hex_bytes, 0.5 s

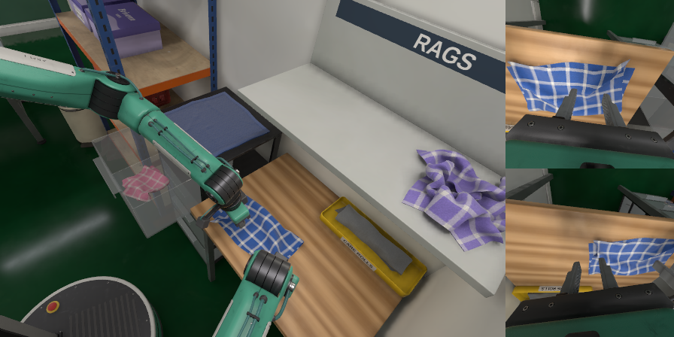R 121 674 233, 22 91 34, -84 0 55, 32. L 16 701 402, 19 97 15, -60 0 80, 45. Base. Camera 1575, 7 76 65, 100 -9 0

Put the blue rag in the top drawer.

83E7C974A8217D9822B556DA62386F7BF85A6BD965800800800
